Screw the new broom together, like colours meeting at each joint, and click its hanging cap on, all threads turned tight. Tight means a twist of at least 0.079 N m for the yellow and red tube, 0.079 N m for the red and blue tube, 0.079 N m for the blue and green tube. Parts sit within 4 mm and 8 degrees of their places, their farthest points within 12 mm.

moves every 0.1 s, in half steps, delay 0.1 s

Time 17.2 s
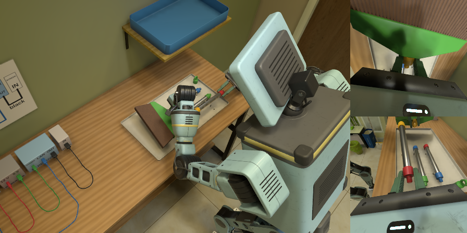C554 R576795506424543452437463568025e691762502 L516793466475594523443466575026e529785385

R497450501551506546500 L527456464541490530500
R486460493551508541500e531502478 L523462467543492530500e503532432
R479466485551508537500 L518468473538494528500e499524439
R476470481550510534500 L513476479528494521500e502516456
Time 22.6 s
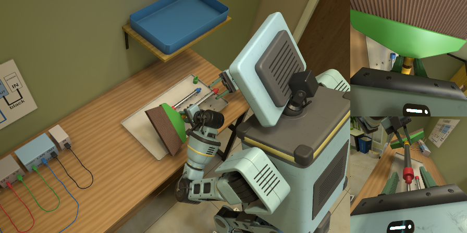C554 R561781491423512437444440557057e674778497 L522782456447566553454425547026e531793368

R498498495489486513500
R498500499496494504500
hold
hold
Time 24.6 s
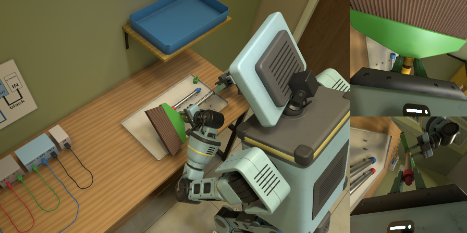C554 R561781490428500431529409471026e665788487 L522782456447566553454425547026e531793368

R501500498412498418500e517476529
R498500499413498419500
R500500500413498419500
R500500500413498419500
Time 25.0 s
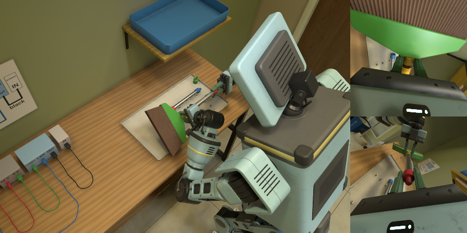C554 R561781490428500431477406525026e668784491 L522782456447566553454425547026e531793368

R500500500413498419500
R500500500412498418500e512470529
R501500498412498418500
R501500498413498419500
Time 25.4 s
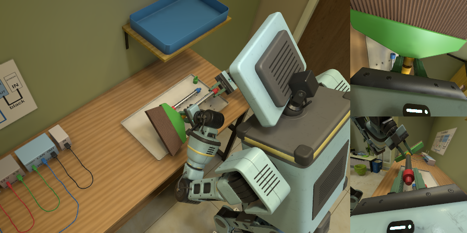C554 R561781490428499431435467568026e671779496 L522782456447566553454425547026e531793368

R500498500413498419500
R498500499414498417500
R500500500415498419500 L500498500503502499500
R501500498424498428500
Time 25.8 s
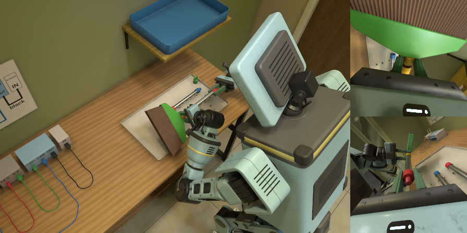C554 R561781490428500431441552561026e672773501 L522782456447566553454425547026e531793369

R501500498443498444512e501490507
R500500500489500490500
R500500500537500534500 L501500498500500500500
R500500500567500563500
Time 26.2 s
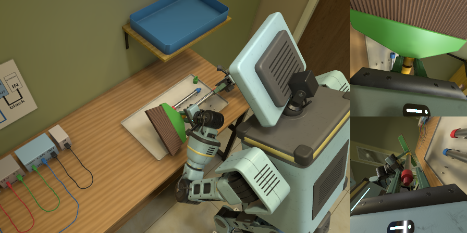C554 R561781490428500431462584539038e673772502 L522782456448566554454425547026e531793368

R500500500582500577500
R500500500586500583500e493528479
R501500498588500584500
R500500500588500582500
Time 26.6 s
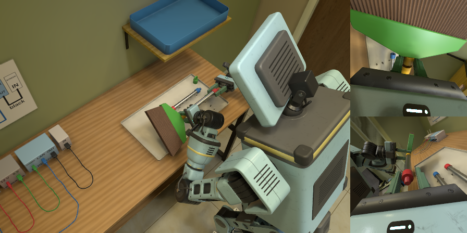C554 R561781490428499431432517571038e671778497 L522782456447566553454425547026e531793368

R500500500587502581500
R500500500586502583500
R500500500586500583500e486524475
R500500500588500582500
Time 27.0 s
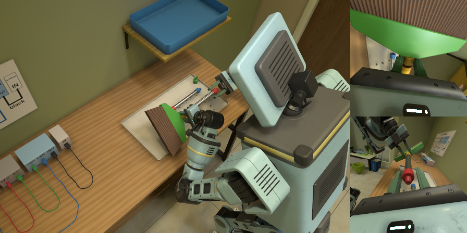C554 R561781490428499431448435555038e668784491 L522782456447566554454425547026e531793368

R500500500588502582500
R501500498587502581500
R500498500587500581500
R498500499588500582500e483516480
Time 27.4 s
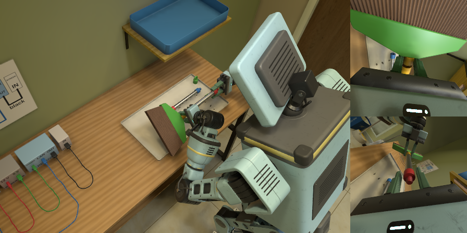C554 R561781490428499431495400506038e666788487 L522782456447566554454425547026e531793368

R498500499588500584500 L500498500
R500498500588500584500
R500500500587502581500
R500500500587502581500
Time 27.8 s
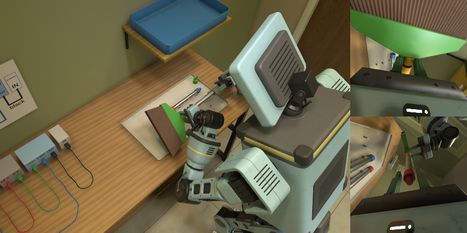C554 R561781490428499430556439443038e661793481 L522782456447566553454425547026e531793368

R500500500588500582500
R500500500588500582500e485508486
R500500500586502583500
R500500500586502583500
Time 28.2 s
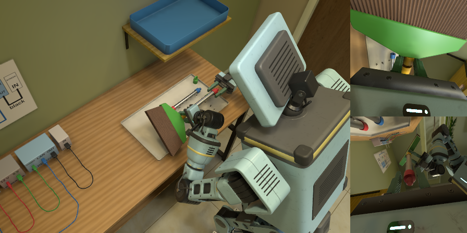C554 R561781490428500430569512429038e658794478 L522782456447566554454425547026e531793368

R500500500587502581500
R500498500578500573500
R501498498563500558500
R500500500537500534500
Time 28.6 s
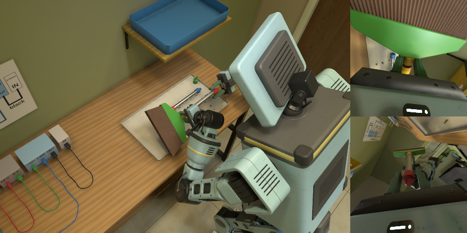C554 R561781490428500430535586463038e654796474 L522782456447566554454425547026e531793368

R500500500513500513500
hold
hold
R500500500474500476485
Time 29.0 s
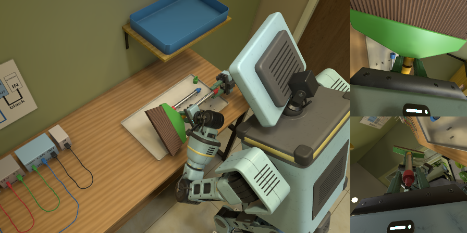C554 R561781490428500430525593473038e653796474 L522782456447566554454425547026e531793368

R500500500448500452500
R501500498429500433500
R501500498419498421500
R500500500413498419500e521488521
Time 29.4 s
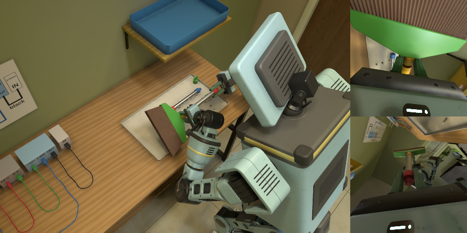C554 R561781490428499431550568447026e655796475 L522782456447566554454425547026e531793368

R498500499413498419500
R500500500412498418500
R500500500412498416500
R500500500414498417500
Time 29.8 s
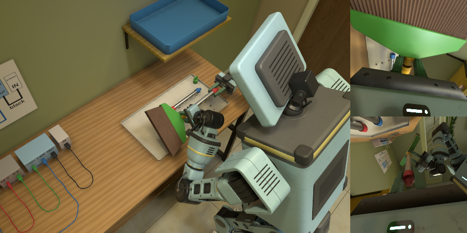C554 R560781489428499431567476430026e660793480 L522782456447566553453425547026e531793368

R501500498413498419500
R501500498412498418500
R500500500412498418500e520482528 L502498501500504500500
R500500500412498418500
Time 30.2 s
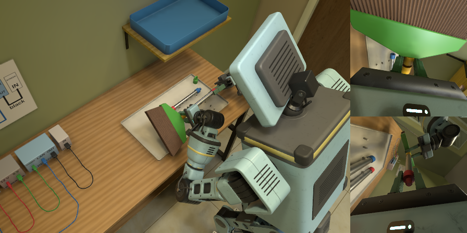C554 R560781489428500431530410469026e664790485 L522782456447566553453425547026e531793368

R500500500412498418500
R500498500412498418500 L503498499
R500500500412498418500
R500500500413498419500
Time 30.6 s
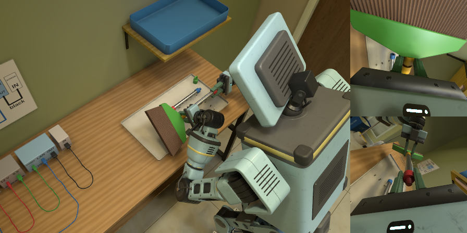C554 R560781489428500431470410532026e667786490 L522782456447566553454425547026e531793369

R500500500413498419500e515472528
R500500500412498418500
R500500500412498416500
R500502500414498417500
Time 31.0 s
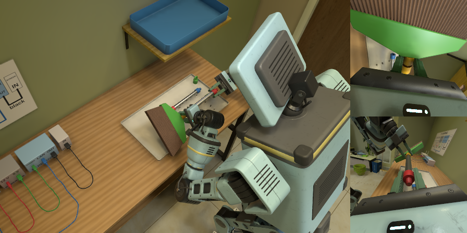C554 R560781489428499431435466568026e670781494 L522782456447566553454425547026e531793368

R500502500414498417500
R501502498412498416500e509468527
R501500498415498419500
R501500498424498428500
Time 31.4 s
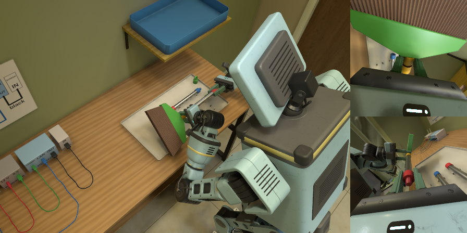C554 R560781489428499431440552562026e671775500 L522782456447566553454425548026e531793368

R500500500441498444512
R500500500488500487500
R500500500537500534500
R501500498568500565500e495520484
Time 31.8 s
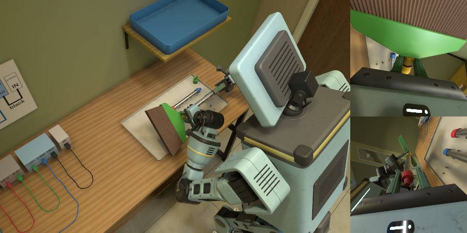C554 R560781489428500431462584539038e672773501 L523782456448566554454425547026e531793368

R500500500582500577500
R500500500587500581500
R500500500588500584500
R500498500588502584500 L500498500499498502500
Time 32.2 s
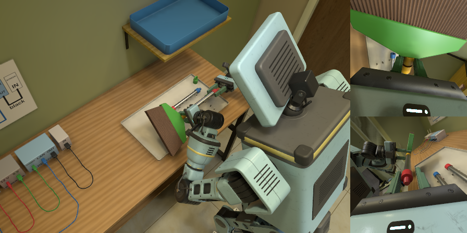C554 R560781489428500430433528569038e671777498 L523782456448566554454425547026e531793368

R500500500587502581500
R500500500587500581500e488524479
R500500500588500584500
R500500500588500584500
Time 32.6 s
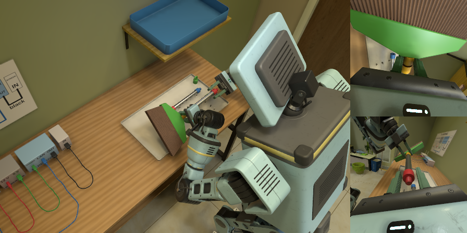C554 R560781489428500431447435555038e668785491 L523782456447566553454425547026e531793368

R499498497587502581500
R498498499587502581500e485518477
R500500500588500582500
R500500500588500582500
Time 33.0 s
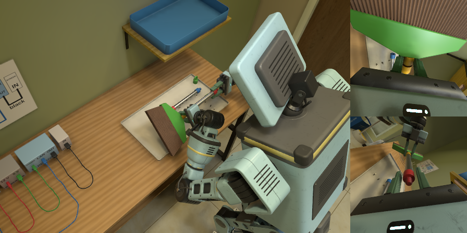C554 R560781489428500431502400498038e664789486 L523782456447566553454425547026e531793368

R500500500586500583500
R500498500586500583500
R500500500588502582500e485512481
R500500500588502582500
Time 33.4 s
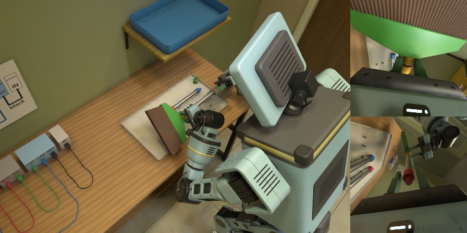C554 R560781489428499431555439443038e660793481 L522782456447566553454425547026e531793368

R500500500587500581500
R501500498587500581500
R500500500588502584500
R500500500588502584500
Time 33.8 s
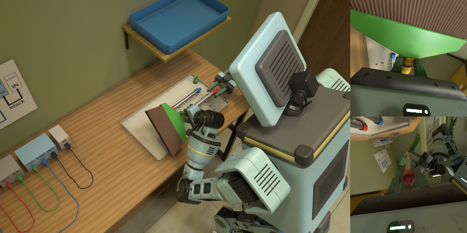C554 R560781489428500430569512429038e657794478 L522782456447566553454425547026e531793368

R498500499585500581500
R500498500578500573500
R500498500564502559500
R500500500537502534500
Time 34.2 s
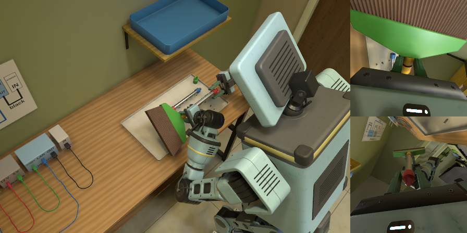C554 R560781489428500431535587464038e653796473 L522782456447566553454425547026e531793368

R500500500512500513500
hold
R500500500500500500500
R500500500496500496485
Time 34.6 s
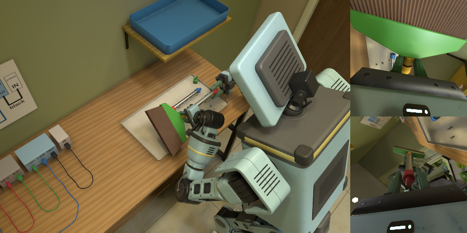C554 R560781489428499431525593473038e653797473 L522782456447566553454425547026e531793368

R500500500476500477500
R500500500452500453500e515496514
R500500500430498434500
R500500500418498423500
